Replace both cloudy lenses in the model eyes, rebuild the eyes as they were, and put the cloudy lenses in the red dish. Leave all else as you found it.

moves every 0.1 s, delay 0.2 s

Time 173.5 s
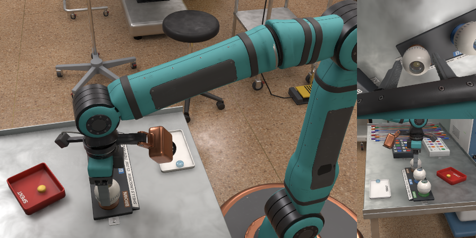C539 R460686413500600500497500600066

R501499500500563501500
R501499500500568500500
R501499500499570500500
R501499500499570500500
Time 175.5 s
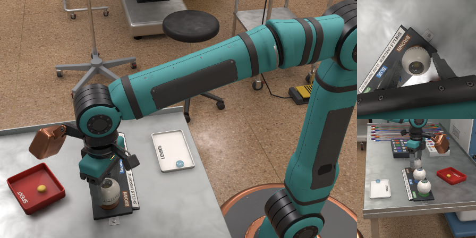C539 R460686413500600500456500410066

hold
R501498500500495500500
R501498500500479500500
R501498500500459500500
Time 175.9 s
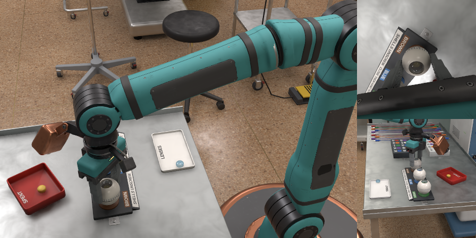C539 R460687414500600500450500413056

R501498500500444500500
R501498500500436500500
R501498500500434500500
R501498500500432500500
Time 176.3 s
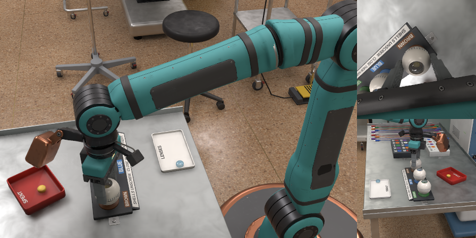C539 R460686414500600500486500401056

R501498500500432500500
R501498500500432500500
R501498500500432500500
R501498500500432500500
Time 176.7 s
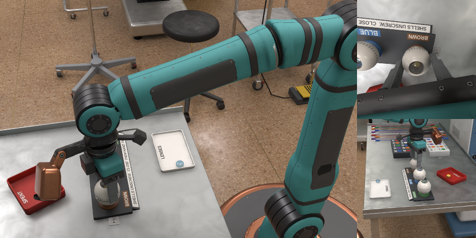C539 R460686414500600500569500428056

R501498500500432500500
R501498500500433500500
R501498499500433500500
R501498499500432500500
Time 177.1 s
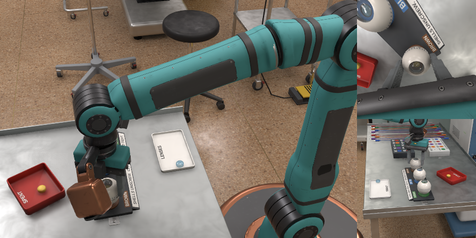C539 R460686414500600500600500500056

R501498499500432500500
R501498500500432500500
R502498500500433500500
R502498500500438500500
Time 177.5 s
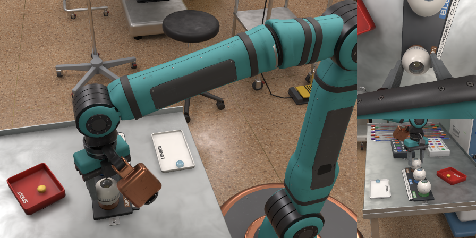C539 R460686414500600500570500572056

R502498500500447500500
R502498500500464500500
R502498500500481500500
hold
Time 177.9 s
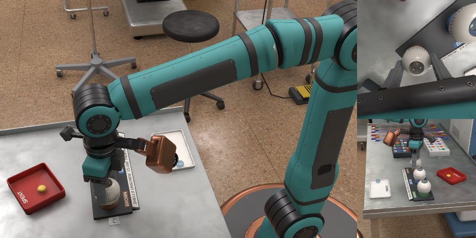C539 R460686414500600500513500599056

hold
hold
R502498500499500500510
hold
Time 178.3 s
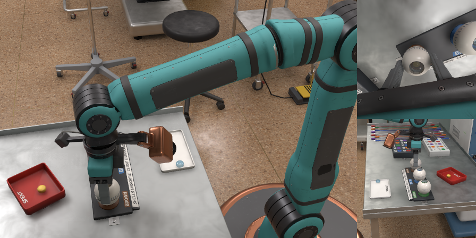C539 R460686414500600500496500600056

R501498500500501500500
R500499500500513500500
R500500500500531500500
R501499500500549500500
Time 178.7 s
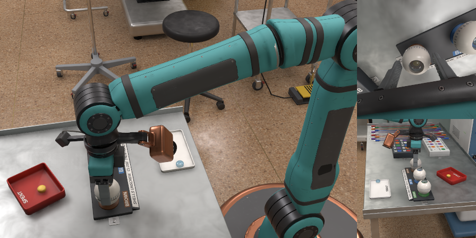C539 R460686414500600500496500600066

R502499500500560500500
R501499500500566500500
R501499500500568500500
R501499500500569500500
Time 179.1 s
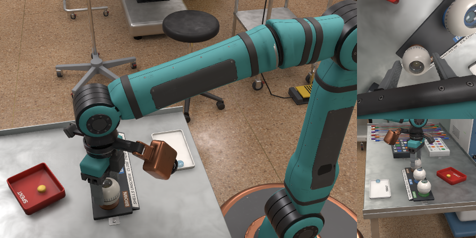C539 R460686413500600500541500591066

R501499500500569500500
R501499500499569501500
R501499500500569501500
R501498500500568501500
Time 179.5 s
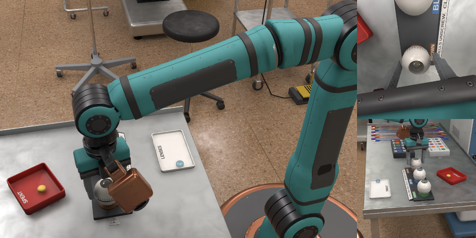C539 R460686413501600501597499523066

R501498500500568500500
R501499500500568501500
R501499500500569501500
R501499500500569501500
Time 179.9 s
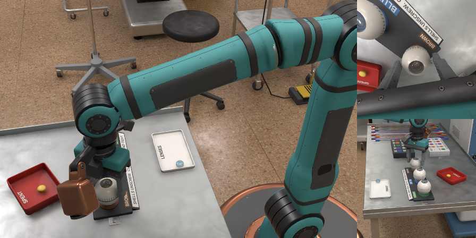C539 R460686413501600500583500445066

R501499500500569500500
R501499500500562500500
R501499500500551500500
R501498500500535501500
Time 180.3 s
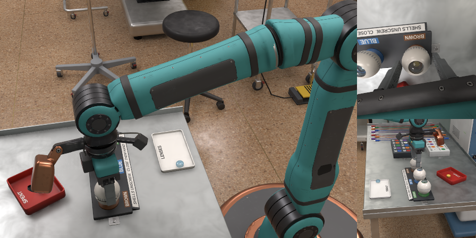C539 R460686413500600500517500401066

R502498500500521501500
R502499500500510500500
hold
hold
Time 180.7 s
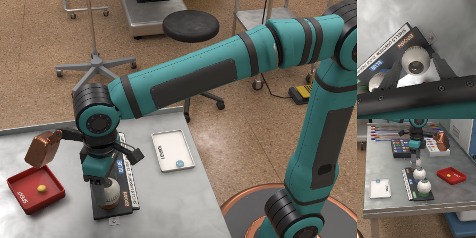C539 R460686413500600500477500403066

R500499501501500500482
hold
hold
hold
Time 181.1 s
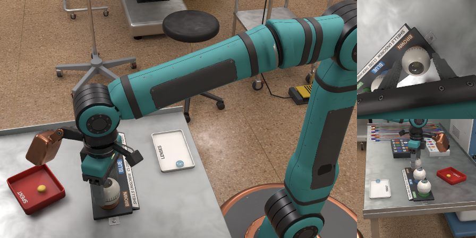C539 R460686413500600500474500403066

hold
hold
hold
R501499500500487500500
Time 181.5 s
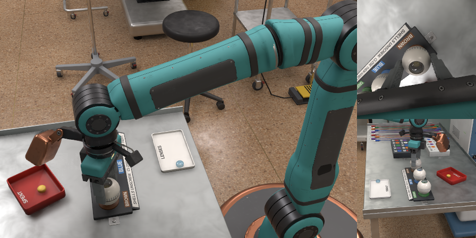C539 R460686414500600500474500403056

R501498500500469500500
R501498500499450500490
R501498500499439500500
R501498500499434500500
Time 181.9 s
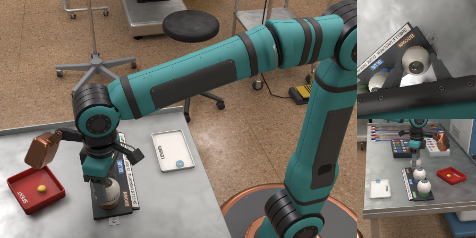C539 R460686414500600501494501400056

R501498500499431500500
R501498500499431500500
R501498500500430500500
R501498500500431500500
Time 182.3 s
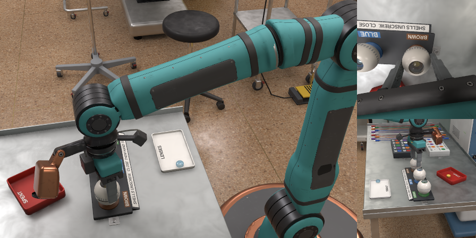C539 R460686414500600500566500425056

R501498500500431500500
R501498500500431500500
R501498500500430500500
R501498500500430500500
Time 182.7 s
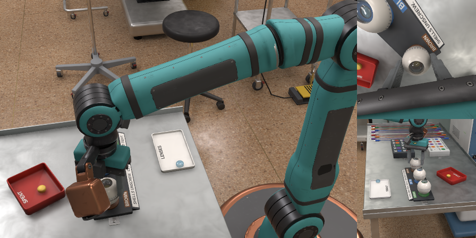C539 R460686414500600500600500497056

R501498500500430500500
R501497500500431500500
R501497500500431500500
R501496500500438500500
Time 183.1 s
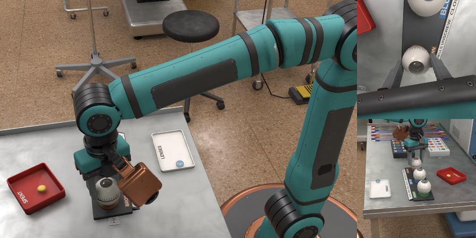C539 R460686414500600500569500572056

R501496500500448500500
R502497500500465500500
R501499500
R501499500501494500500
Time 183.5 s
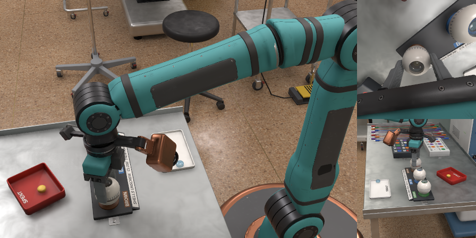C539 R460685413500600499506501600056

hold
R501499500
hold
R501490500
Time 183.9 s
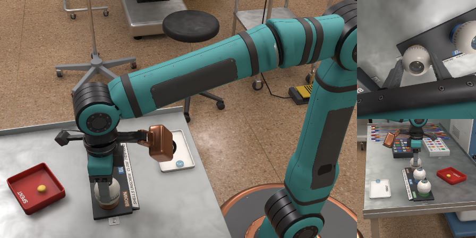C539 R460685413500600500496500600056

R501477500
R510467499500502500500
R522466499500505500500
R539479498500507500500
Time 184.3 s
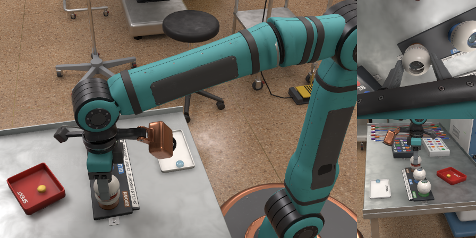C539 R461680413500600500497500600056

R554495497500507500500
R563512496500506500500
R565523496500505500500
R563530496499505500500
